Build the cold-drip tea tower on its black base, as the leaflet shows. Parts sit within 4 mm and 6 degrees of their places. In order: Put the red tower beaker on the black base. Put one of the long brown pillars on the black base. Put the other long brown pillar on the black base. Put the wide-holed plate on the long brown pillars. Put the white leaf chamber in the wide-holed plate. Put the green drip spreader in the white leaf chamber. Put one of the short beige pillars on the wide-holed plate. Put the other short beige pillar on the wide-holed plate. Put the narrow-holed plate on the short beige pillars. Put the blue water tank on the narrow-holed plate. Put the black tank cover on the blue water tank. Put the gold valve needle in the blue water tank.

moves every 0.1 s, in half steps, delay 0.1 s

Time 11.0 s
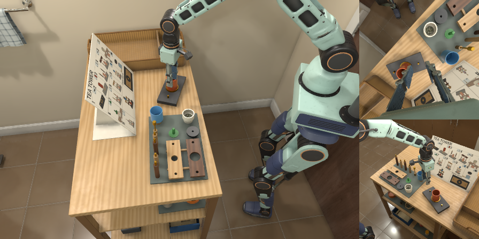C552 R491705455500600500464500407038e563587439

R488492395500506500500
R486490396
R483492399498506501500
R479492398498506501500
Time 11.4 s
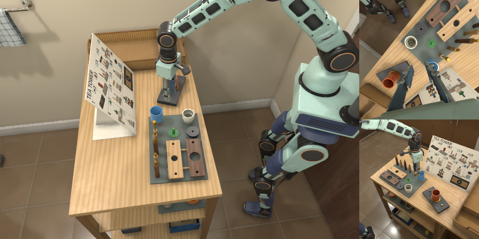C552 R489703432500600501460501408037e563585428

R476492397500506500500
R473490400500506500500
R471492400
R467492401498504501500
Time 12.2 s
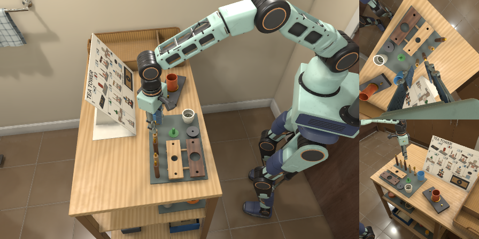C552 R477701390500600500453500412037e557597407

R494524485
R499516498
R500506500
hold
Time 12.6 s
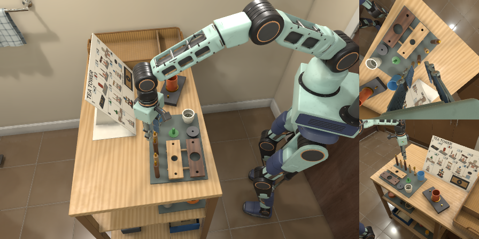C552 R475705385501600500452501412037e554603404

hold
hold
R500514500
R502530499
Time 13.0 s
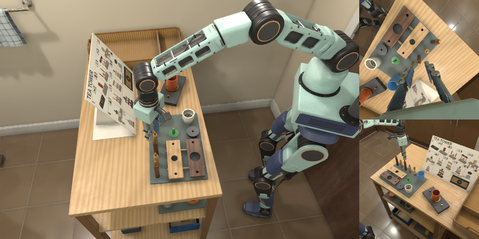C552 R475706385500600500453500412037e554603404

R502548501
R502558499
R500560500
R500554500
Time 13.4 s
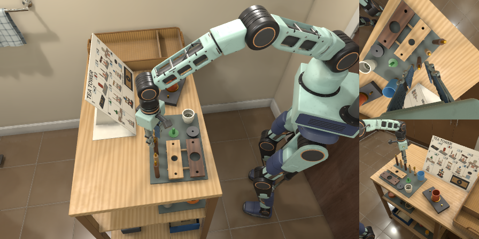C552 R476717385501600500452500412037e552607404

R500538500
R500524500
R500512500
hold
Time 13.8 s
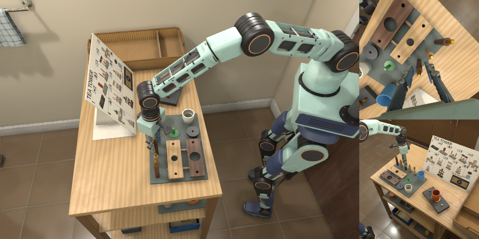C552 R476724385501600500452500412037e551612403

hold
R500498500501500502475
hold
R500500500500500500500
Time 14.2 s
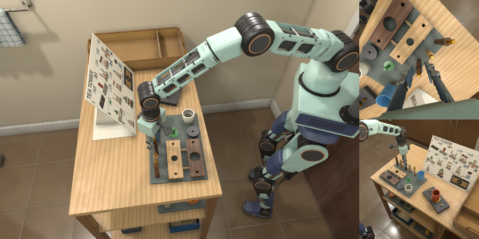C552 R476724385500600500452500412035e551612403

hold
hold
hold
R500500500500500500493
R500500500500500500504
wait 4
R500482500
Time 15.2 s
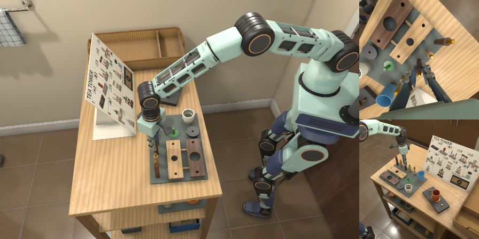C552 R476724385500600500452500412018e551612403

R503464503
R513452517
R527452536
R543458561
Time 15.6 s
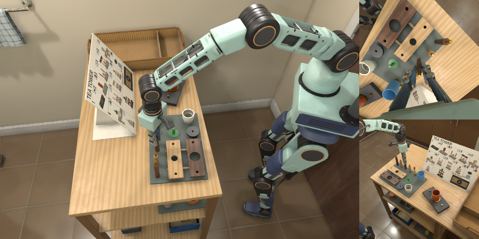C552 R478717388499600500453500412018e553606404

R554468578499500498500
R557474590
R555478595
R549482598
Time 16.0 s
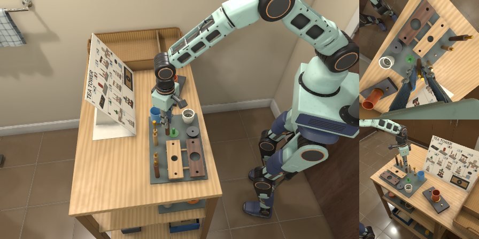C552 R489710405499600500453499412018e560591413

R543484598
R537482600
R532482603
R526482603
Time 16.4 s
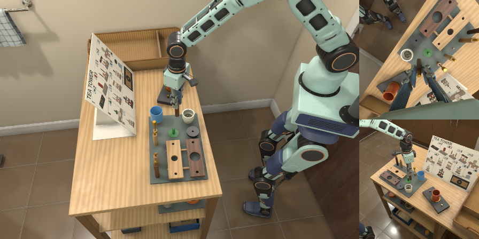C552 R498706427500600500453499412018e566582424

R518482605
R512480605
R506482607
R500482608
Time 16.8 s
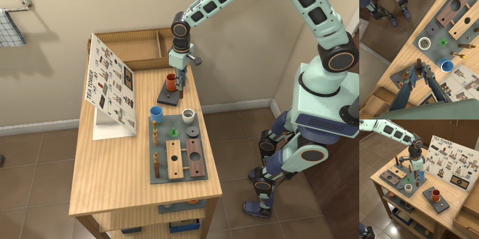C552 R502702450500600499453499412018e570578435

R494482608
R487482606
R483484605
R476492603
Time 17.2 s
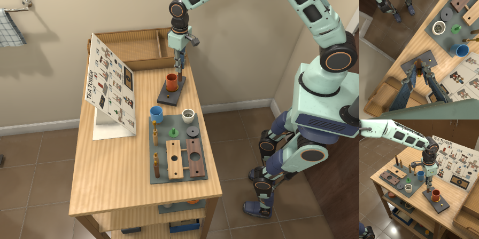C552 R500698473500600499453499412018e570581445

R473502595
R474524583
R476546569
R482560545
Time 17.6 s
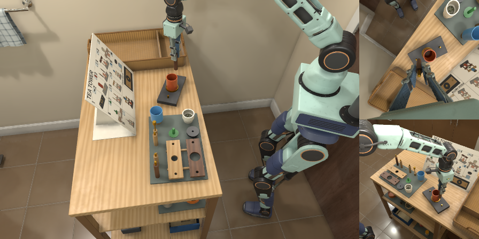C552 R494701493500600499453499412018e565591456

R488562524
R494552508
R499534502
R500516500
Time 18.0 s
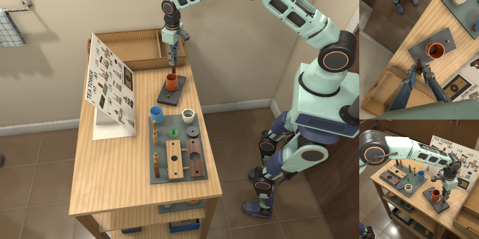C552 R492713498500600500453500412018e561601461

hold
hold
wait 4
R502500499
R506502498
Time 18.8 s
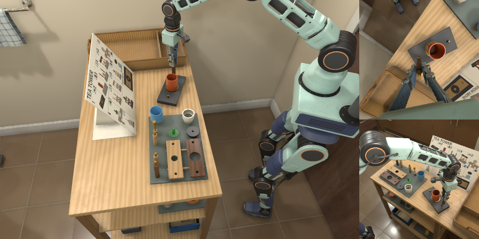C552 R492714498500600500453500412018e560602461

R507502496
R509502495
R507502494
R507504496
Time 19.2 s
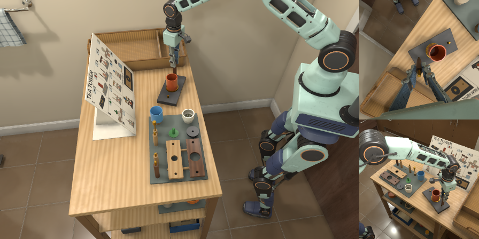C552 R494714497500600500453500412018e561601461

R505504496
R504506499
R500508500
R500510500
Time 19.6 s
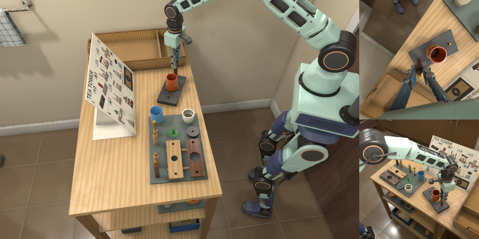C552 R495715497500600500453500412018e561600461

R500508500
R500508500
R500510500
R500510500
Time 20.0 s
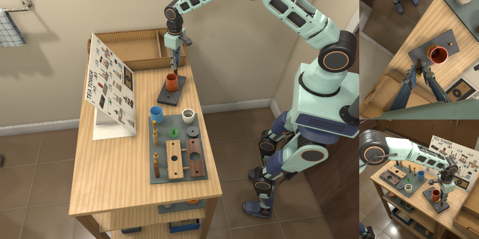C552 R494717497500600500453500412018e561601461

R500508500
R500508500
R500508500
R500506500
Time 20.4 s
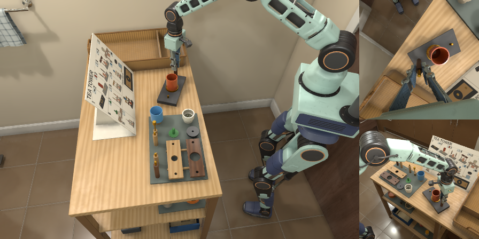C552 R495719497500600500453500412018e560602461

R500504500
R500504500
R500504500
R500506500
hold
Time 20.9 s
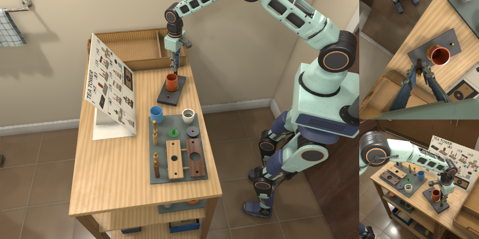C552 R494720497500600500453500412018e560603461

R500500500
hold
hold
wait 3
R500500500500500500513
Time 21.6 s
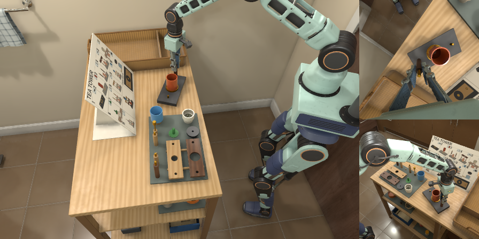C552 R494720497500600500453500412018e560603461

hold
hold
hold
hold
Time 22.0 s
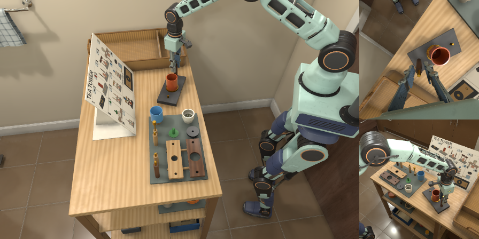C552 R494720497500600500453500412031e560603461

hold
hold
R500484500
R500464500
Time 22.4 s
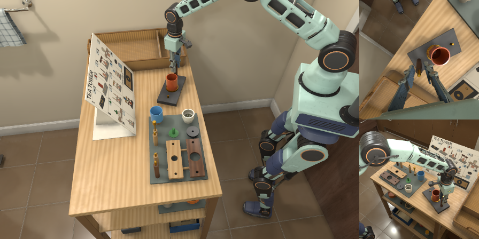C552 R495720497500600500453500412031e560603461

R500442500
R501430498
R499432488
R497448470
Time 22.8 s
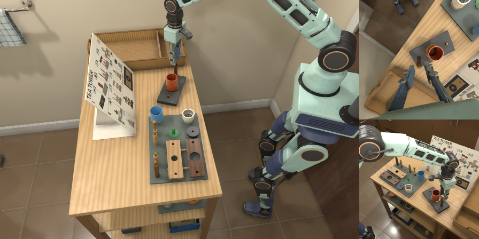C552 R494707496499600500453500412031e563597460

R492466442
R488480416499500498506
R488492401
R486498396500500500500
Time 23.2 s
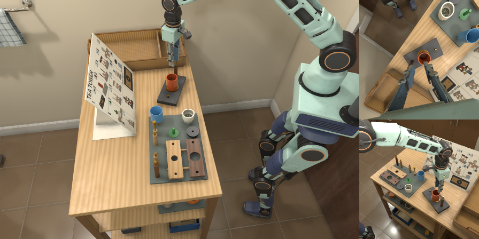C552 R493700482500600500453500412033e564590453

R487502398
R487502398
R487502398
R487502398
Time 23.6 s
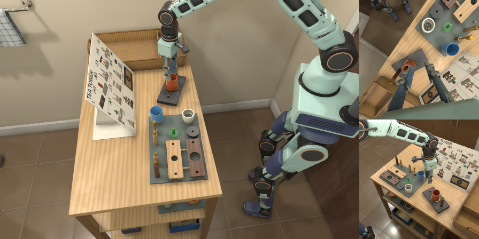C552 R490700459500600500453500412037e564586441

R486502396
R486502396
R487504398
R487504398
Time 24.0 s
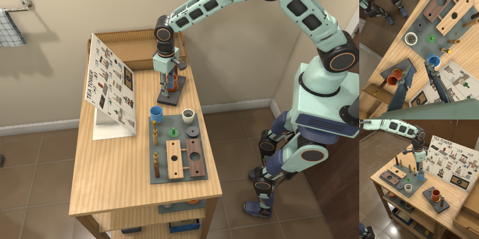C552 R487701436500600500453500412037e563586431

R487502398
R486502396
R487504398
R487502398
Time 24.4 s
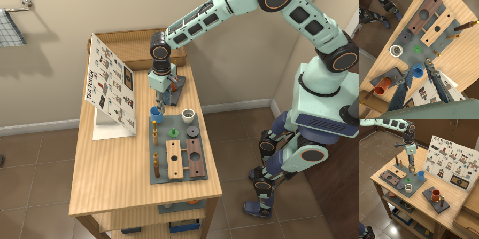C552 R484702414500600500453500412037e561588420

R487502398
R487502398
R486502396
R486502396
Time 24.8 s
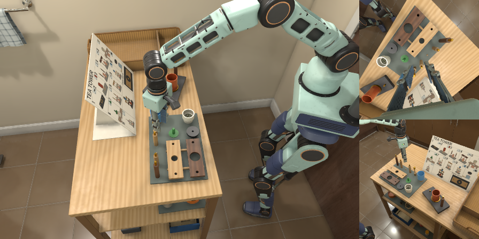C552 R482702391500600500453500412037e559593409

R487504398
R489506403
R490508415
R490508430
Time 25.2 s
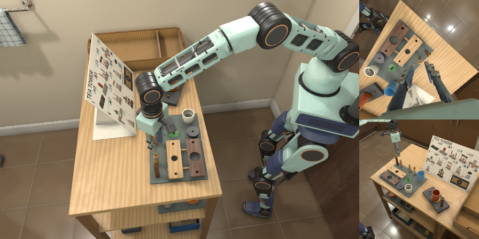C552 R479703369501600500453501412037e557602398

R493510454
R497512474
R499510488
R499506496
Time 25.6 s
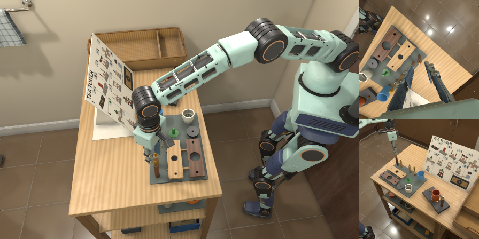C552 R478705360500600500453501412037e555609392

hold
hold
hold
hold
R501512502
